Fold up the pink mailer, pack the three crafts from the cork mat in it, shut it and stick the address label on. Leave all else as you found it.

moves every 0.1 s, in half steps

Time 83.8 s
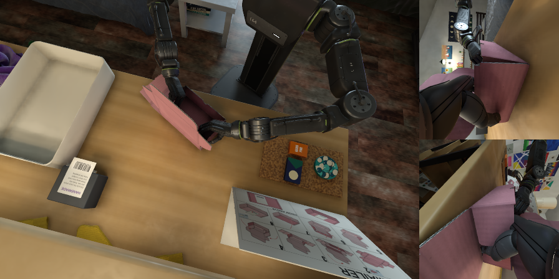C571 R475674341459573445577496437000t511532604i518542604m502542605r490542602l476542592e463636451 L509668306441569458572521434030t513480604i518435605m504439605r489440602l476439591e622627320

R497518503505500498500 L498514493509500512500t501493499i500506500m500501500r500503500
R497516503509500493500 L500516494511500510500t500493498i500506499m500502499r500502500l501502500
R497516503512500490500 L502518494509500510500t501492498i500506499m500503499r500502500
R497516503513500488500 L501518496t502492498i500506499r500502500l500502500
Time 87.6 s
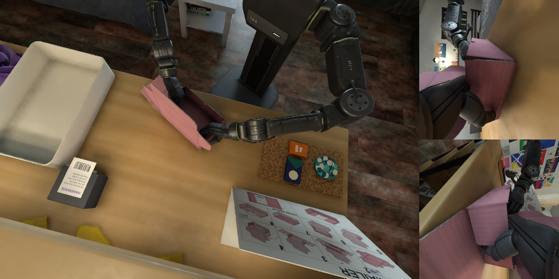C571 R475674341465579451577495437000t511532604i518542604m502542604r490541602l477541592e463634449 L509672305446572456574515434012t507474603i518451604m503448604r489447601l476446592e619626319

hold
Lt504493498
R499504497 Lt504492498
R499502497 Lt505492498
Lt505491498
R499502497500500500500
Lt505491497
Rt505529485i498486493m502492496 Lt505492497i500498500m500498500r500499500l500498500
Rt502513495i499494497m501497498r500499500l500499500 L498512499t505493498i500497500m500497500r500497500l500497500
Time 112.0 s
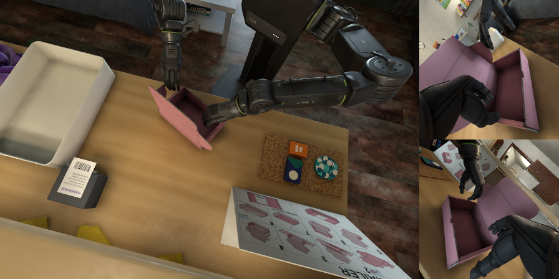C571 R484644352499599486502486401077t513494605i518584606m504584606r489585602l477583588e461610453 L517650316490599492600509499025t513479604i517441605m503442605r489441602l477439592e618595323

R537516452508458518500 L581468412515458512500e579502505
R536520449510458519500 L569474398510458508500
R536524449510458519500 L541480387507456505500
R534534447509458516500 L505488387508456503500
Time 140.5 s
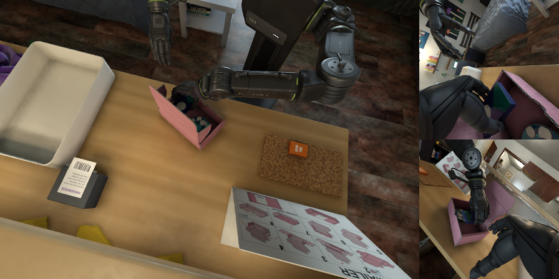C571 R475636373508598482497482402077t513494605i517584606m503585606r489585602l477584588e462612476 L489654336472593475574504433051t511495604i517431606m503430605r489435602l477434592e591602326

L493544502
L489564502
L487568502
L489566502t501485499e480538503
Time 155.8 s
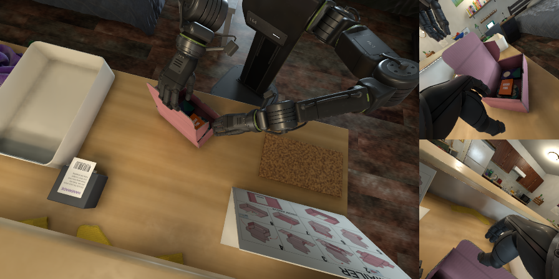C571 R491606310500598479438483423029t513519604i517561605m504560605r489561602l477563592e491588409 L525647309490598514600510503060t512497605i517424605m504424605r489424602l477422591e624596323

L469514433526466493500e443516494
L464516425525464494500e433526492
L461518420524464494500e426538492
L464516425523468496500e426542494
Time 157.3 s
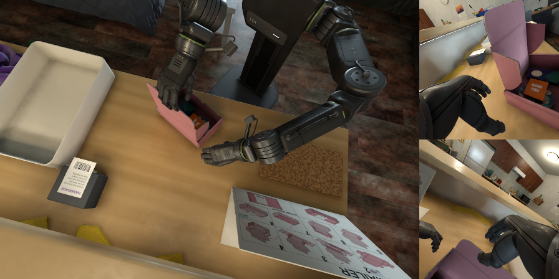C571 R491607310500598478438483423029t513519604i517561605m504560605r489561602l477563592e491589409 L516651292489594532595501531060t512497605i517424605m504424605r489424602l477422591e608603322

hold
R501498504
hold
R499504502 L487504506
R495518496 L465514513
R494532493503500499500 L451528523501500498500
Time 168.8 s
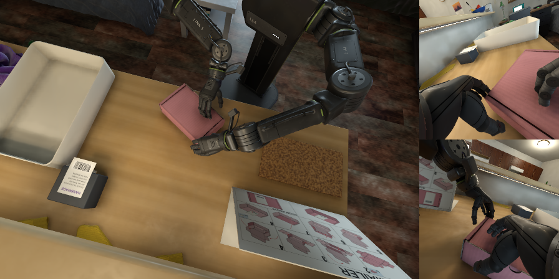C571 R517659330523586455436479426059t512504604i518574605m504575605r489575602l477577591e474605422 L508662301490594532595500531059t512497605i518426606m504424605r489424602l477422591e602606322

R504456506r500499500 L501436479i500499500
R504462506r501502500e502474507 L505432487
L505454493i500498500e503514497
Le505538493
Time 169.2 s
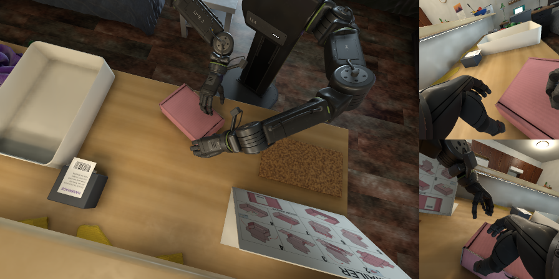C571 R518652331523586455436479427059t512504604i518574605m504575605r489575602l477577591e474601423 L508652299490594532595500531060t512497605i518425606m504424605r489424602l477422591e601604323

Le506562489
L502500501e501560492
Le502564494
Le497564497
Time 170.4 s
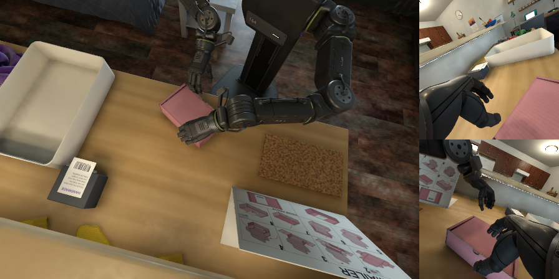C571 R507647349521590461443479420059t512504604i518574605m504575605r490575602l477577591e466595446 L495645306475595520590515540030t513482605i518439606m504440605r489439602l477438592e599618322

R434468612511484510500e486492648 L400492576475480533500t501493498i500506499m500503499
R435468613511484510500e496500650 L399494578476480532500t500498500i500501500m500501500
R435466613509484510500 L398494576474480531500
R435466613509484512500 L397492577474478531500i500498500
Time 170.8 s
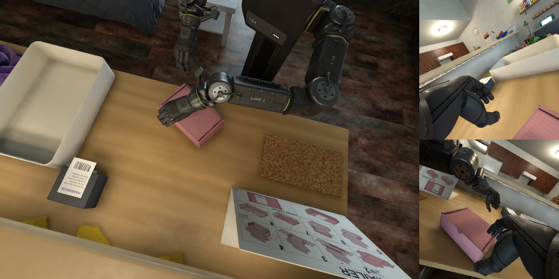C571 R494641370518593469453480414059t512504604i518574605m504575605r490575602l477577591e465595472 L475644320455589500579540547025t513479604i518442606m504442605r489441602l477439592e588621325

R434466612510484512500 L398492576473478533500
R435468613510482512500 L404492571476480532500
R436466611511482510500 L415494565479482528500
R436466611511482510500 L440496546484486520500
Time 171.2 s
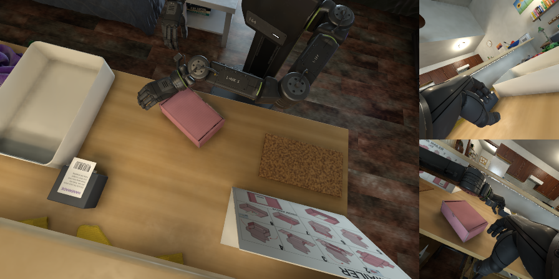C571 R483636390515596475463482409059t512504604i518574605m504575605r490575602l477577591e469606495 L457642332441579482564559548026t513480605i518441605m504442605r489441602l477439592e572628335

R436466611511484510500 L470498525
R443470605509484510500
R449472594509486510500
R465480568508488507500 L503500499
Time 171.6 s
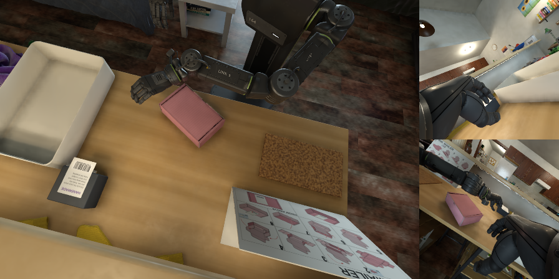C571 R472631408511597481473485405059t512504604i518574605m504575605r490575602l477577591e475619508 L453642335438575477560564548026t513480605i518441605m504442605r489441602l477439592e568630339

R479488539
hold
hold
hold
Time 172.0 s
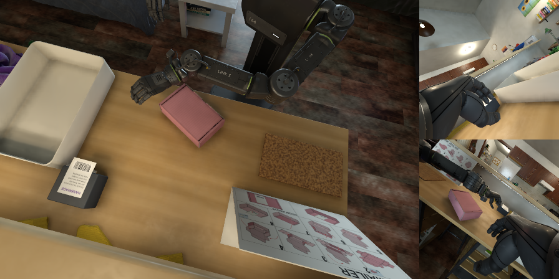C571 R469630413510598484476486404059t512504604i518574605m504575605r490575602l477577591e476621510 L453642334438575477560564548026t513480605i518441605m504442605r489441602l477439592e568630339

hold
hold
R503498499 L504498499
R503496497 L505498498
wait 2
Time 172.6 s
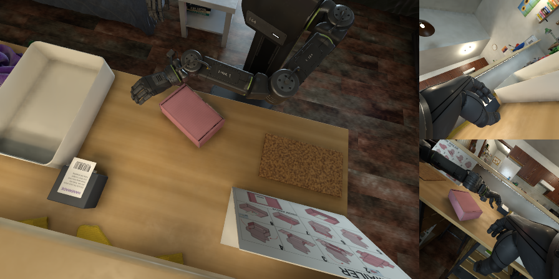C571 R469630412510598484476487404059t512504604i518574605m504575605r490575602l477577591e476621510 L453642334438575477560564548026t513480605i518441605m504442605r489441602l477439592e568630339

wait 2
B501498502
B502492505
B504485510
B506477516
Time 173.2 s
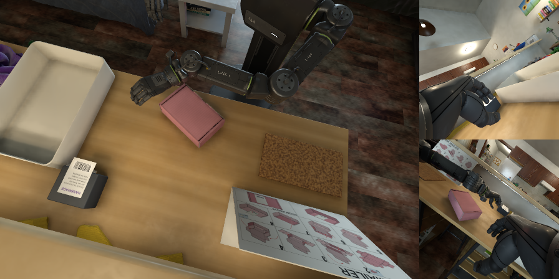C571 R468629412510598484477487404059t512504604i518574605m504575605r490575602l477577591e472621509 L452642333439575476559564549026t513480605i518441605m504442605r489441602l477439592e567630340

B509470521
R502500501 B511463526
B513458530
B515452534
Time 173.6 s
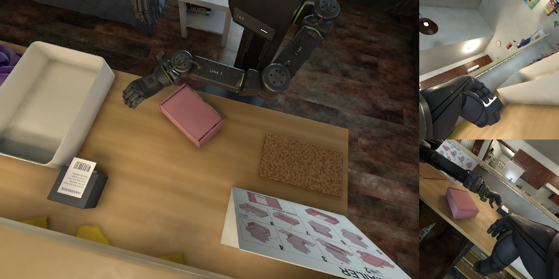C571 R456630409512598485484487402059t512504604i518574605m504575605r490575602l477577591e454621507 L446642330441575472556564553026t513480605i518441605m504442605r489441602l477439592e560630344

B517447537
B518442541
B519439543
B520436545
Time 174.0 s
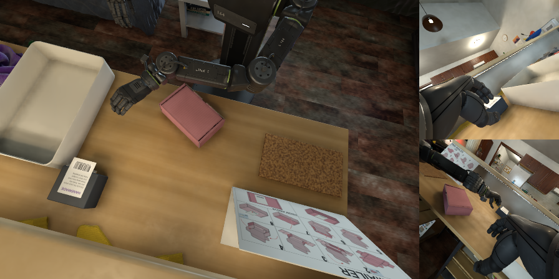C571 R438630403513598486495487401059t512504604i518574605m504575605r490575602l477577591e425621500 L437642323444575465549564559026t513480605i518441605m504442605r489441602l477439592e549630350

B522434547
B522432549
B522431549
B522431548
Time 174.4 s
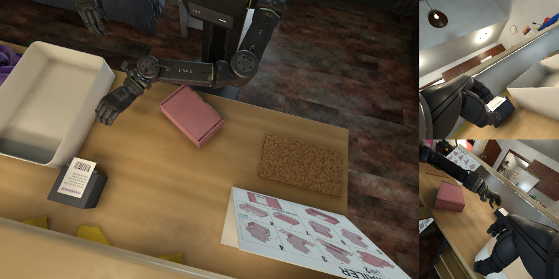C571 R418630393515598488509487401059t512504604i518574605m504575605r490575602l477577591e392620487 L428642313450575458541564565026t513480605i518441605m504442605r489441602l477439592e535630355

B522433547
B521435546
B520438545
B519441542
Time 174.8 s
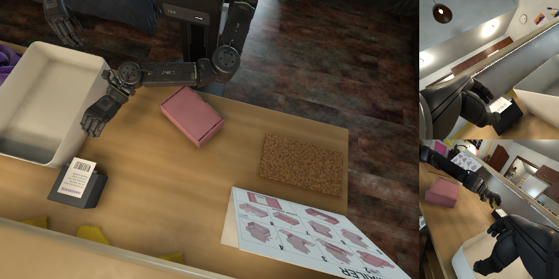C571 R402630382516598490520487403059t512504604i518574605m504575605r490575602l477577591e362620470 L421642304455575452533564569026t513480605i518441605m504442605r489441602l477439592e521630359

B518445539
B516449536
B514454532
B511461528
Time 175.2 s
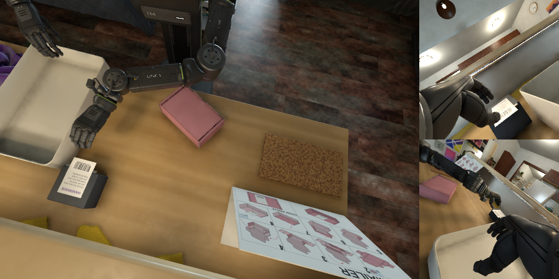C571 R386630369518598492532487406059t512504604i518574605m504575605r490575602l477577591e339620454 L415642294461575447524564573026t513480605i518441605m504442605r489441602l477439592e510630360

B509468523
B507474518
B506481513
B504489508
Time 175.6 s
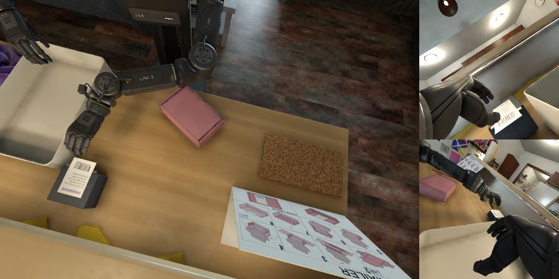C571 R380630362518598493537487408059t512504604i518574605m504575605r490575602l477577591e328620445 L412642289464575445520564574026t513480605i518441605m504442605r489441602l477439592e504630360

hold
hold
hold
hold
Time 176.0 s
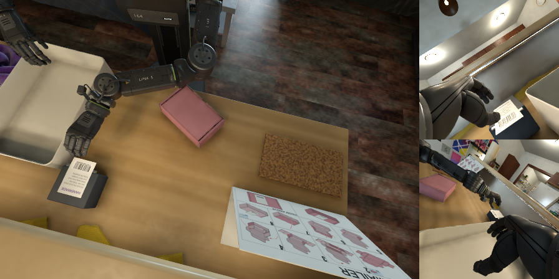C571 R380629362518598493537487408059t512504604i518574605m504575605r490575602l477577591e327620444 L413642289464575445520564574026t513480605i518441605m504442605r489441602l477439592e503630360

hold
hold
hold
L499498497
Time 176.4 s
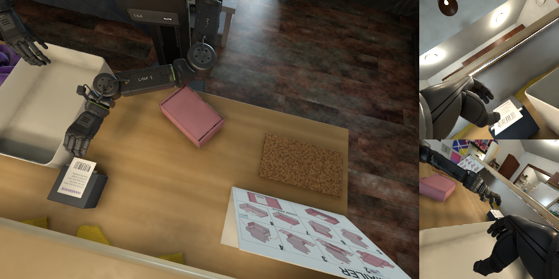C571 R380630362518598493537487408059t512504604i518574605m504575605r490575602l477577591e327621444 L412642289464575445520564574026t513480605i518441605m504442605r489441602l477439592e503630360

L496498494499498502500
L493498495
hold
hold
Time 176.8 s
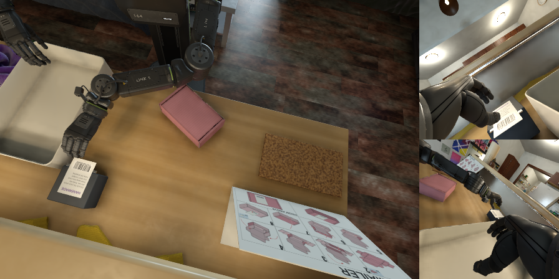C571 R380630362518598493537487408059t512504604i518574605m504575605r490575602l477577591e327621444 L411642288464575444519564574026t513480605i518441605m504442605r489441602l477439592e501630360

hold
L502516494
L500534487
L498550482
L496552482
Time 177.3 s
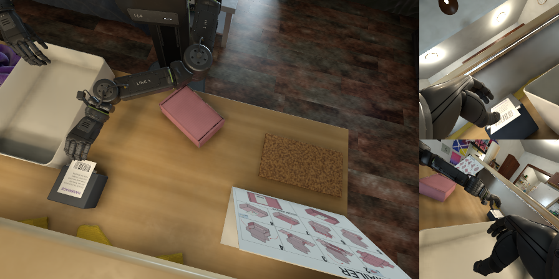C571 R380630362518598493537487408059t512504604i518574605m504575605r490575602l477577591e327621444 L411646286464575444519564574026t513480605i518441605m504442605r489441602l477439592e500633361

L496554482
L497550480
L495540479e472506507
L496526475t500496500i500502500m500503500r500503500l500503500e469492504
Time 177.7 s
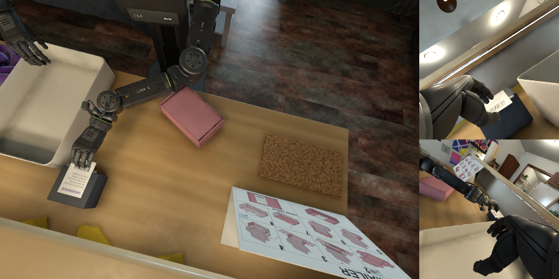C571 R380630362518598493537487408059t512504604i518574605m504575605r490575602l477577591e327621444 L410655282464575444519564574026t513480605i518441605m504442605r489441602l477439592e496637362

L496508477t500494500i500505500m500505500r500505500l500505500
L499496480t500494500m500505500r500505500l500505500
L500490489t500494500i500505500m500505500r500506500l500505500
L501490496t500495500i500505500m500505500r500506500l500505500
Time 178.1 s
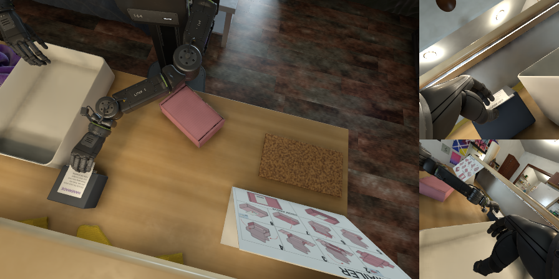C571 R380630362518598493537487408059t512504604i518574605m504575605r490575602l477577591e327621444 L409656278464575444519564574014t513474605i518446605m504447605r489447602l477444592e492635363

L502492501t500495500i500505500m500505500r500506500l500505500
Lt500495500i500505500m500505500r500506500l500505500
Lt500494500i500505500m500505500r500506500l500505500
Lt500494500i500505500m500505500r500505500l500505500
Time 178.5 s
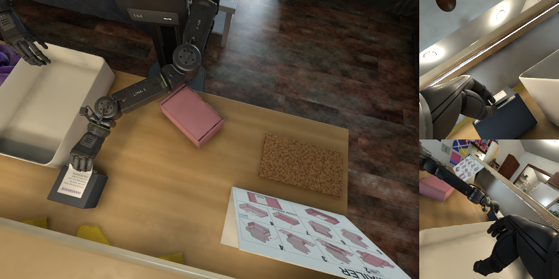C571 R380630362518598493537487408059t512504604i518574605m504575605r490575602l477577591e327621444 L409656278464575444519564574002t513468605i518452605m504453606r489454603l477451592e492634363

L503498503t500496500i500506500m500505500r500501499l500505500
L504502506t500495498i500502499m500502499r501503499l500506500
Lt501490496i499504498m500503498r501504498
Lt502485493i499507496m500505496
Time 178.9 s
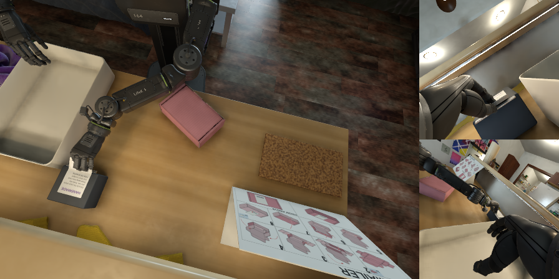C571 R380630362518598493537487408059t512504604i518574605m504575605r490575602l477577591e327621444 L409656278464575444519564574000t513466605i518455606m503453606r489454603l476457592e492635363

Lt502485493m500506496r501505498
hold
Lt501487495
hold
hold
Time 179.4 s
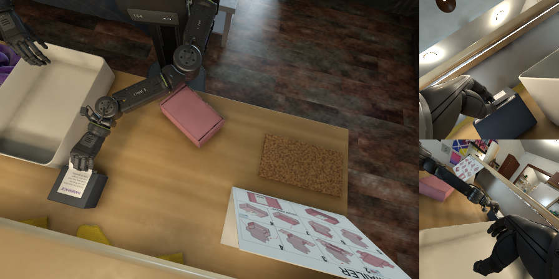C571 R380630362518598493537487408059t512504604i518574605m504575605r490575602l477577591e327621444 L409656278464575444519565574000t513464604i518455605m503453605r490454603l476457592e492635363

L503490503
L502480501
L501466498
L500456494
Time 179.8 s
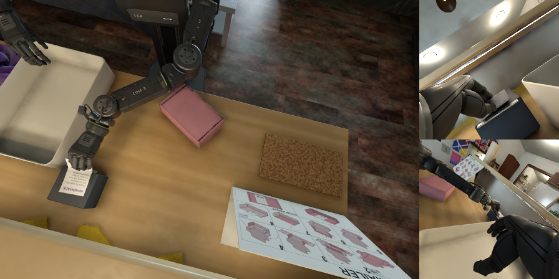C571 R380630362518598493537487408059t512504604i518574605m504575605r490575602l477577591e327621444 L409652278464575444519564574000t513463604i518454605m503455605r490458602l477458592e492633362

L498446487t501489495i499508496r500501499
L496438482497500501500
L496426482
L498416487
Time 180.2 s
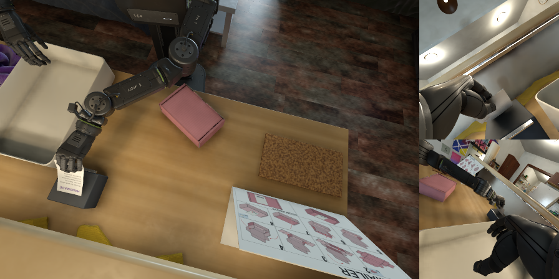C571 R380630362518598493537487408059t512504604i518574605m504575605r490575602l477577591e327621444 L408642274464574444519565574000t513463603i517454605m503455605r490458601l477458592e489628362

Re501500498 L502402490496500501500e485434501
R508500501t500504500i500496500m500497500r500497500l500497501 L507396498e500426500
R534506489496494499500t500506500i500494500m500495500r500495500l500495501 L534410519496506501500
R567512473492486499500i500494500m500495500 L565434543497514501500
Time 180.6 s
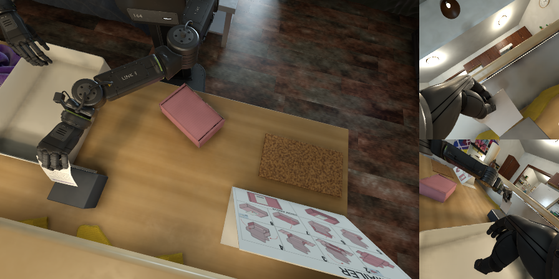C571 R381630361518598493538486408053t512507604i518571605m504573605r490573602l477574592e327620443 L409627274463573443519566572000t513463603i517454605m503455605r490458601l477458592e490617362

R602520459490480498500t500505500i500494500m500495500r500495500l500496500 L596466563499522502500
R622524451488478498500t500505500i500495500m500495500r500495500l500497499 L613488575500526500500t501490497i500509497r500499500e674496496
R631526450487476495500t500505500i500495500m500495500r500495500l500497499 L619502582500528500500
R631526450485474495500t500504500i500495500m500495500r500495500l500496500 L618506586500530500500
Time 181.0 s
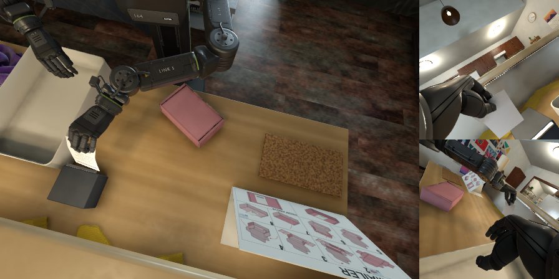C571 R399634353520597489549480415040t512513604i518565605m504567605r490567602l477569592e329609431 L426623285456572447528567568000t513463604i518454605m503455605r490458601l477458592e518615360

R631526450485474495500t500504500i500496500m500495500r500495500l500494500 L618508586502530501500
R632528448485474495500t500504500i500496500m500495500r500495500l500494500e551440384 L617508583502530501500
R632528448485474495500t500504500i500496500m500495500r500495500l500495500e562448382 L617510583502528501500
R634528449484474496500t500504500i500496500m500495500r500495500l500495500 L617508583502526501500
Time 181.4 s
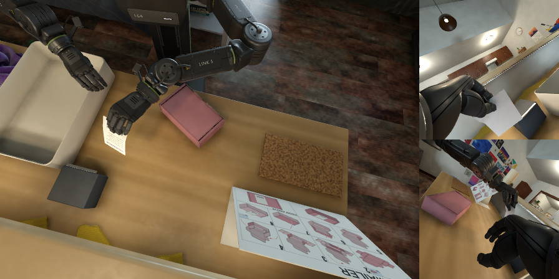C571 R421639343524596485560473425030t512517604i518559605m504561605r490561602l477562592e336599412 L445624299448572455539567563000t513463604i518455605m503455605r490457601l477458592e544616368

R634528449482474496500t500504500i500496500m500495500r500495500l500495500 L618510586502522501500
R634526449483476494500t500504500i500496500m500495500r500495500l500495500 L616510585501518498500e614472595
R632528448485476495500t500504500i500496500m500495500r500495500l500495500 L616514585501516498500
R627526449485476495500t500504500i500496500m500495500r500495500l500495500 L610512583500516500500
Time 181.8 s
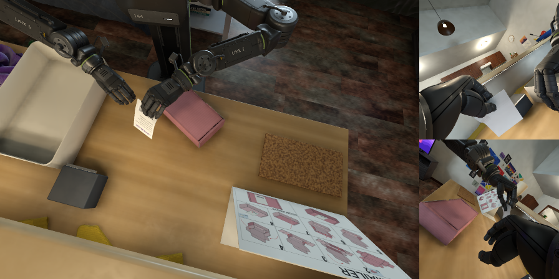C571 R447644333529594480571465439019t513522604i518554605m504554605r490554602l477555592e350596392 L467626315443573461547567557000t513463604i518455605m503455605r490457601l477458592e564613383

R609522457487478495500t500504500i500496500m500495500r500495500l500495500e585514420 L600512575502514501500t500489495m501504498r500499500
R587518466489482496500t500504500i500496500m500495500r500495500l500495500e571510441 L584512567502512501500
R567512473491488497500t500505500i500496500l500497500 L572510558502510501500
R543506482492492497500t500505500i500497500 L562508551500508500500
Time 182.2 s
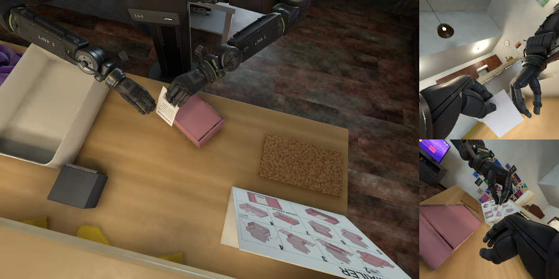C571 R462647327533592478576460449009t513527604i518549605m504548605r490548602l477550592e363598381 L482628326440572466550567554000t513463604i518455605m504455605r490456601l477458592e575605399

Rt500505500 L555504541500506500500e510438559
Rt500506498i500497499m500498499 L548504537501506498500e519488552
R500500500t500502500i500499500m499500500 L539506533e523522542
L528506523e519524530
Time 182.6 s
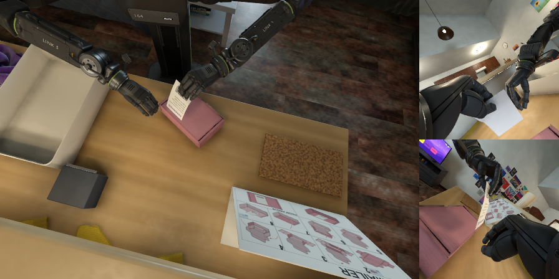C571 R464648325534591477577459450002t513532604i518547605m503547605r490548602l477550592e366599379 L491629332439572467552568553000t513463604i518455605m504455605r490456601l477458592e579600410

hold
hold
Rm501500500
hold
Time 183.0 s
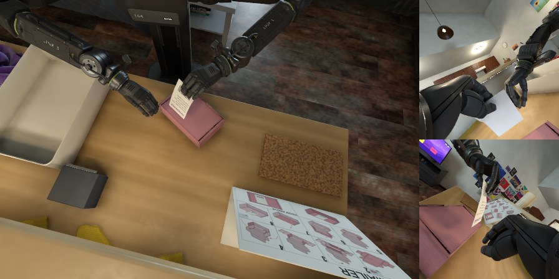C571 R464648325534591477577459450004t513531604i518547605m503548605r490548602l477550592e366599379 L492629332439573468552567553000t513463604i518455605m504455605r490456601l477458592e580601412

Lt500490496i499509496
hold
R497498503 L497498503
hold
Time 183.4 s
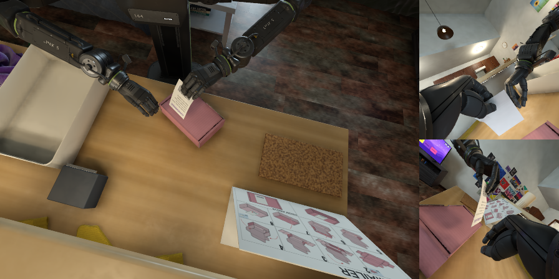C571 R464648325534591477577459450004t513531605i518547605m504548605r490548602l477550592e366599379 L492629332439573468552567553000t513463604i518455605m504455605r490456601l477458592e580601412

hold
L497498503
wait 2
L499502502
L497516501
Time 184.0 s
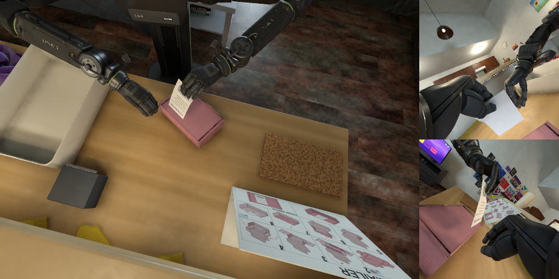C571 R463648325534591477577459450004t513531605i518547605m504548605r490548602l477550592e366599379 L491630332439573468552567553000t513463604i518455605m504455605r490456601l477458592e580601411

L496534501498496499500
L494544500
L496546501499494497500
L497540501
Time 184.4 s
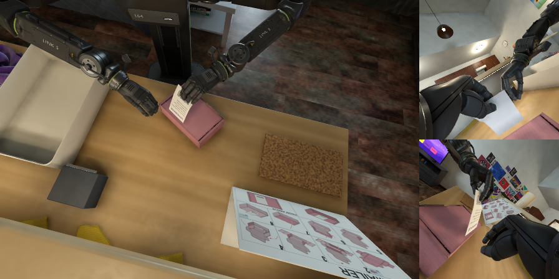C571 R463648325534591477577459450004t513531605i518547605m504548605r490548602l477550592e366599379 L491637332441573466551567554000t513463604i518455605m504455605r490456601l477458592e581607410

L499534504
L509530512500500500500
L516530521
L525534526m500504498
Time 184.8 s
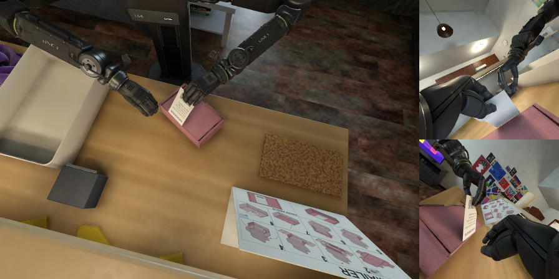C571 R463648325534591477577459450004t513531605i518547605m504548605r490548602l477550592e366599379 L492642333441573466551567554000t513464604i518455605m504455605r490456601l477458592e582612411

L524538528
L521542525
L518542521
L513540517
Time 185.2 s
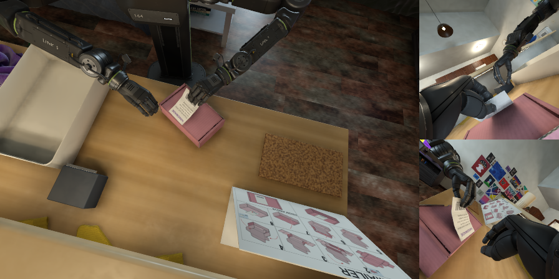C571 R463648325534591477577459450004t513531605i518547605m504548605r490548602l477550592e366599379 L496650337441573466551567554000t513464604i518456605m504455605r490456601l477458592e584617416

L510536514t501489496
L507530511
L505526508
L502516505
